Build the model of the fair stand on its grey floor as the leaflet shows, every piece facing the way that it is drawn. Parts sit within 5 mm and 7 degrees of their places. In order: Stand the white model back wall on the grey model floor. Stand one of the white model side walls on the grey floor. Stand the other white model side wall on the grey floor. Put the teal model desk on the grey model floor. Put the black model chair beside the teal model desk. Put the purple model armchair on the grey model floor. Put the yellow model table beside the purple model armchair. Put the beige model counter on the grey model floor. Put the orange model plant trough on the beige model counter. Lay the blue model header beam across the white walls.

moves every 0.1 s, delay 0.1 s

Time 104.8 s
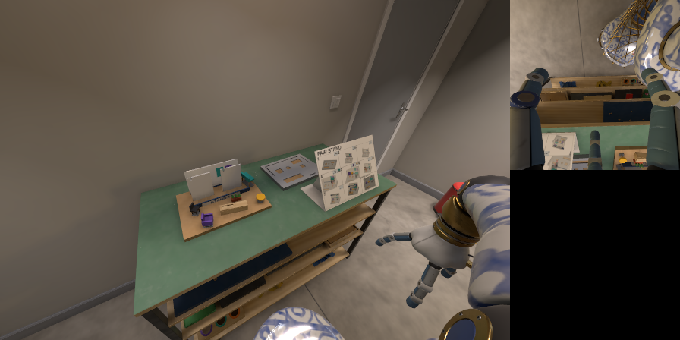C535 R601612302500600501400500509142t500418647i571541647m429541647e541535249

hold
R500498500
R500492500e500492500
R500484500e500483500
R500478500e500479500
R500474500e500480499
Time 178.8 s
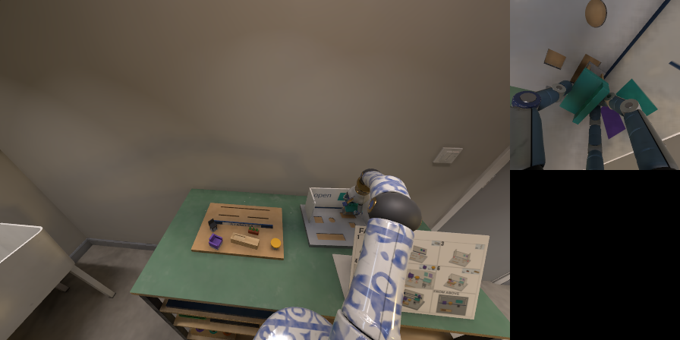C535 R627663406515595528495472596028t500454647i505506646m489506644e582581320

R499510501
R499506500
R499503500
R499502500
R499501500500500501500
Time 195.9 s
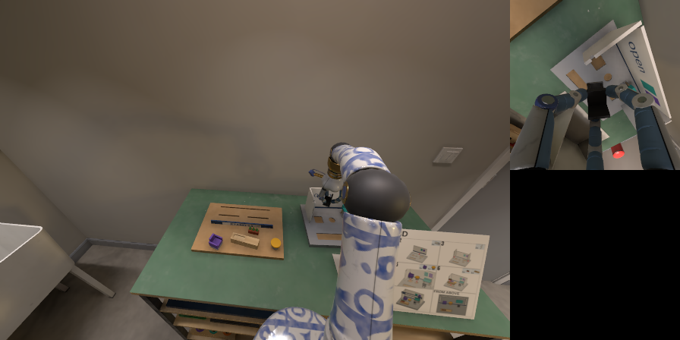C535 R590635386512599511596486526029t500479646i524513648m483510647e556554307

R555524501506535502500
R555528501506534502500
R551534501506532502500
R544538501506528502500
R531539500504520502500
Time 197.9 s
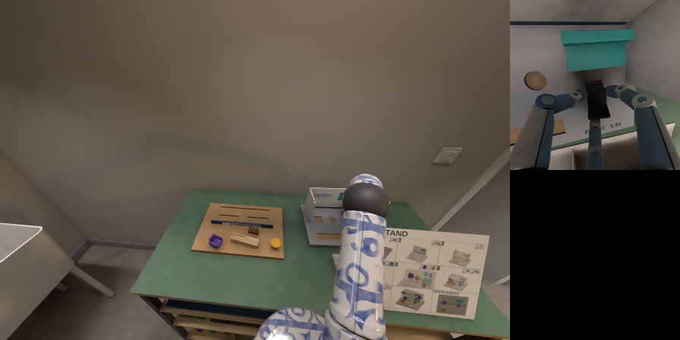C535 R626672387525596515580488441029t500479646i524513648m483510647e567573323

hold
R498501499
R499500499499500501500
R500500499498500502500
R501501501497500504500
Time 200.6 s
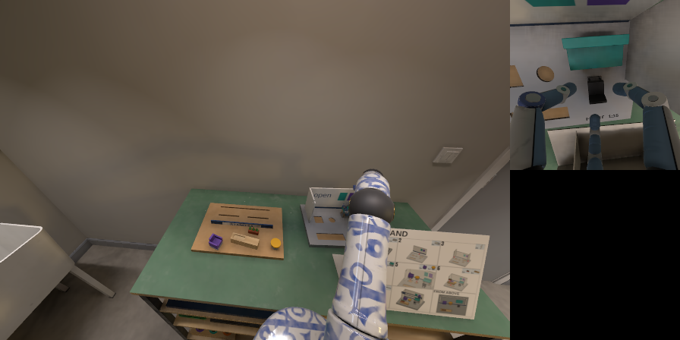C535 R625662388511599503583492445065t500459647i535520647m465520647e571576322

R455464493497475500500
R448469492496471500500
R445475492496469500500
R442478492496468501500
R442480492496467501500
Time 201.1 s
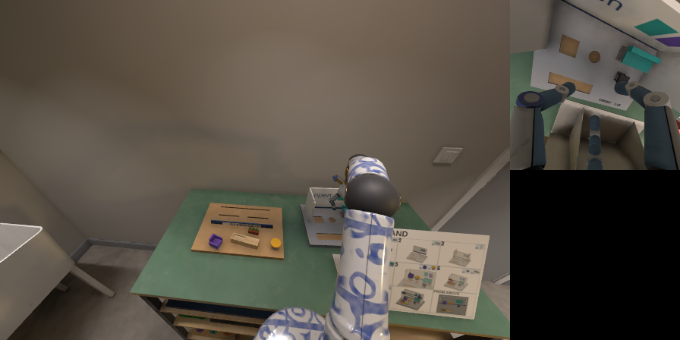C535 R599645384510599503599490494067t500459646i536521647m464520647e558557311

R440482491496466501500
R439485491496466501500
R440488491496466501500
R439490491496465501500
R438492491497465501500
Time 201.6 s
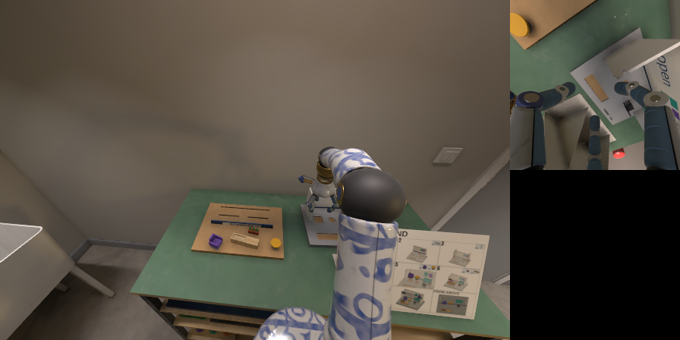C535 R569637379508600502586491550067t500459646i536521647m464520647e549549303

R438494491497465501500
R440496490497466501500
R440499491497466501500
R439501491497465501500
R439503491497465502500
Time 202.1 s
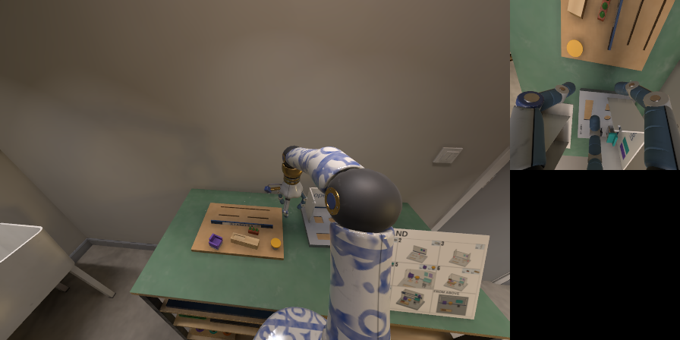C535 R532635373507600502529496596067t500459646i536521647m464520647e540546297

R439505490498466502500
R440507490498466502500
R440510490498466501500
R441513491499467501500
R442514491499467502500
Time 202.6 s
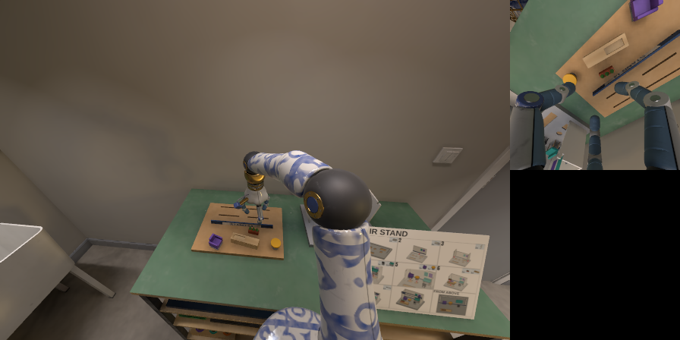C535 R498639368505600501464501593067t500459646i536521647m464520647e531549301

R442517491499467502500
R443520491499468502500
R445525491499469502500
R451529492500471502500
R464532494500479501500
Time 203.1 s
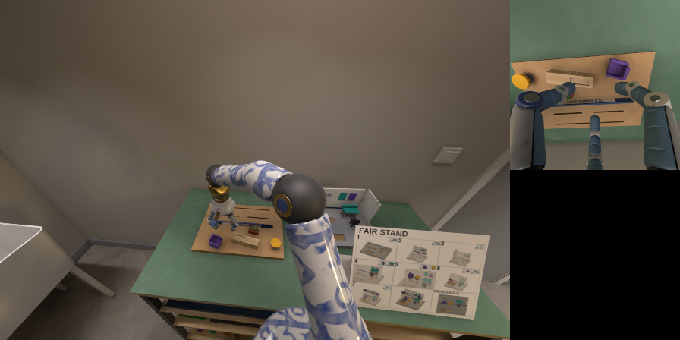C535 R470649363502600500419502559067t500459646i536521647m464520647e521558309

R478532496500488501500
R490525498500494501500
R498515500
R500507500
hold
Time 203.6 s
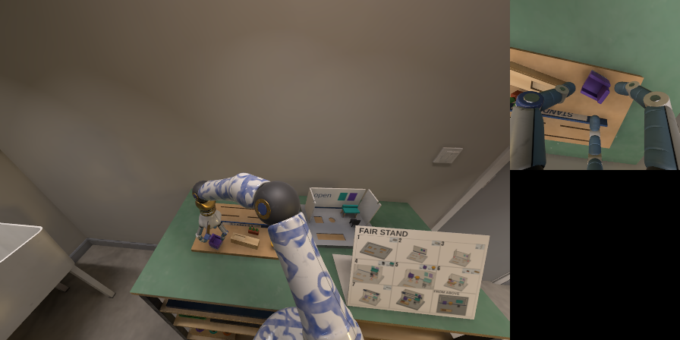C535 R458664361502600500408501539067t500459646i536521647m464520647e514567315

hold
hold
R501503500e504501503
R502507500
R502514500500501501500
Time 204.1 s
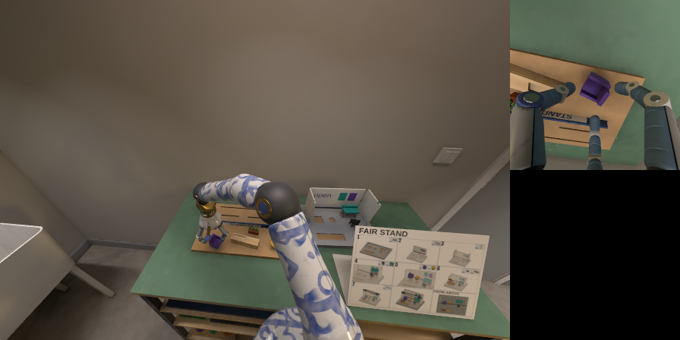C535 R458665361501600500408501539067t500459646i536521647m464520647e514567316

R501519499
R501521500
R501520500
R501515500
R501509499
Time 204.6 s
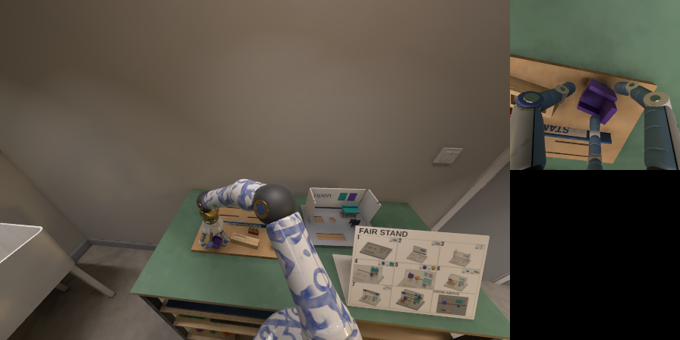C535 R459675361501600500408500540067t500459646i536521647m464520647e513571318

R500504499
hold
hold
Rt500508500i494497500m506497500
Rt500507501
Rt500507501i494497500m506497500
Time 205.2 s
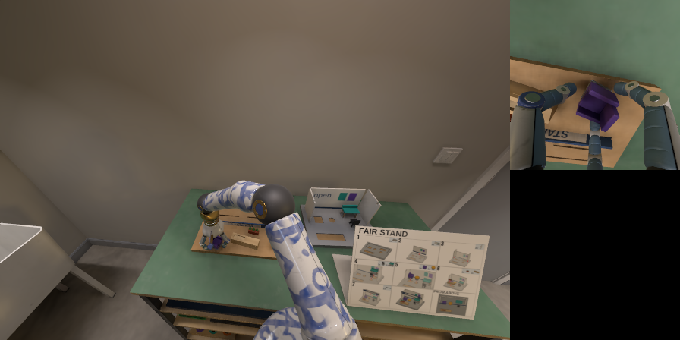C535 R459677361501600500408500540057t500464647i532519647m468518647e513572319

Rt500507500i496497500m504498500
Rt500508500i497498500m503498500
Rt500508500i496497500m504498500
Ri494497499m506497499
Rt500504499i493497499m508497499
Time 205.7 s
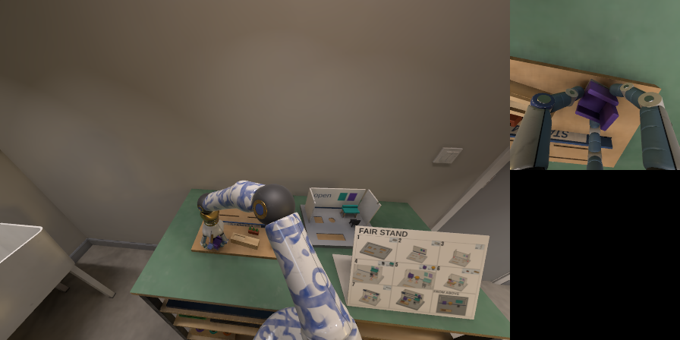C535 R459677361501600500408500540046t500473648i529516647m471516647e513572319

Rt500505498i492497498m508497498
Rt500507497i491498498m509497498
Rt500508497m508498498
hold
R500499500
R500495501
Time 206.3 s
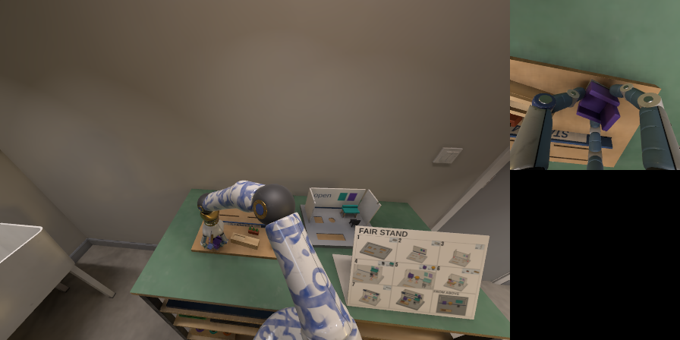C535 R459677361501600500408500540045t500476646i529517647m471517647e513572319

R501488501
R507478501
R516470503
R530466506501499501500
R542467508501498501500
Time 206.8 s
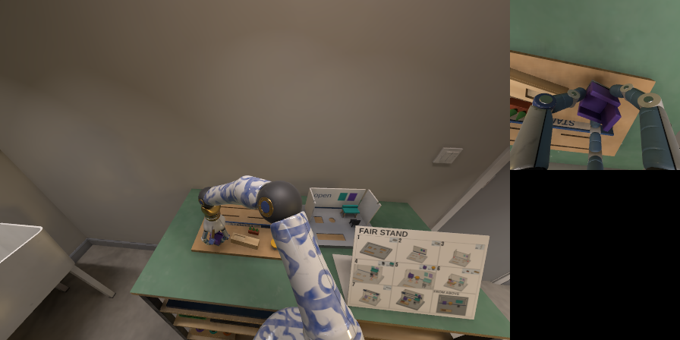C535 R464666362500600501408500539045t500476646i529518647m471518647e520564315

R550470509501498501500
R553474510501498501500
R555477511501498501500
R556478512501498501500
R556480512501498501500
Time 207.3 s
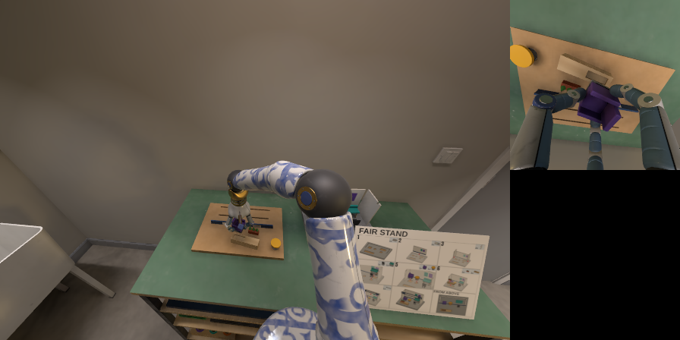C535 R492651368497600504407496536045t500477646i529518647m471518647e539552307

R556481511501498501500
R556482511501498501500
R557484512501497500500
R558485512501498501500
R558485513501498501500
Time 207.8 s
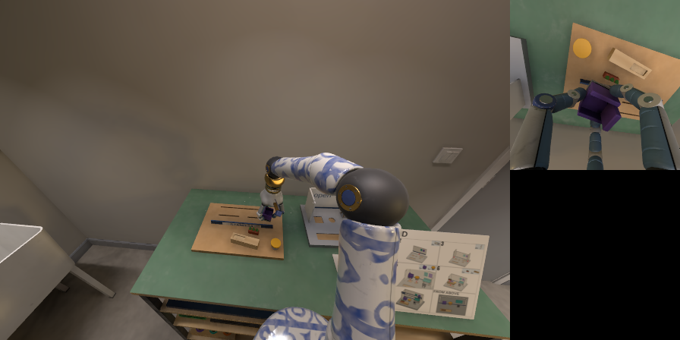C535 R524642374494600505405493531045t500477646i529518647m471518647e552548300

R557487513502498501500
R558489513502498501500
R558490513501498501500
R558491514502498501500
R558494516502497501500
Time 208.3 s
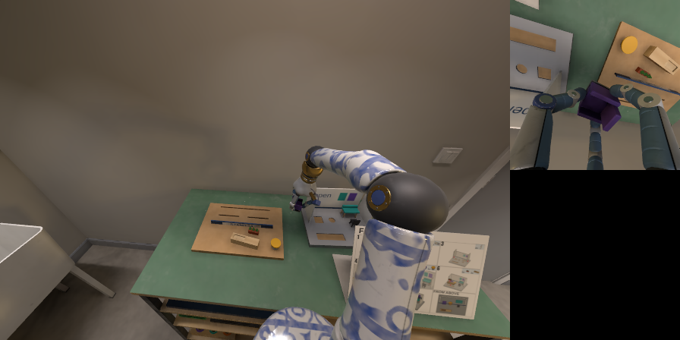C535 R556635382491599508404489527045t500477646i529518647m471518647e565551300

R557498516502496501500
R552505518503494500500
R546512520503492499500
R533525520503491498500
R519538518503490498500
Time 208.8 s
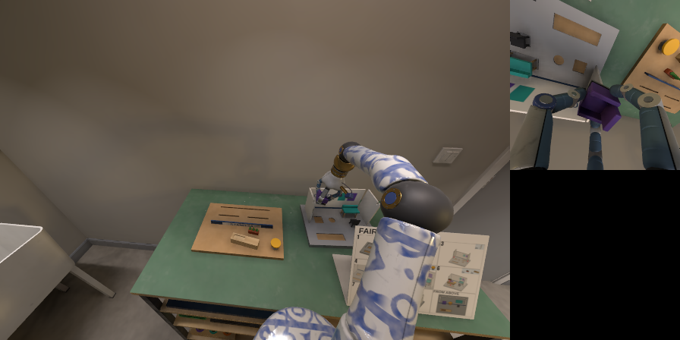C535 R584637392489599510402487515045t500477646i529518647m471518647e578563308

R507547514502492498500
R501552509502494498500
R498547505
R497538502501499499500
R498526500
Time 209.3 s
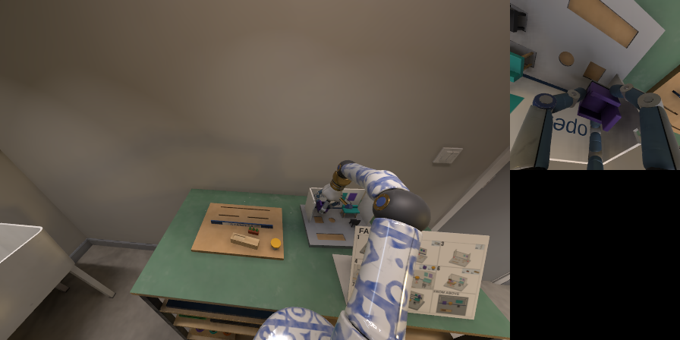C535 R587663398490599511401490503045t500477646i529518647m471518647e582574316

R499516499
R499506500
hold
R499500500
hold
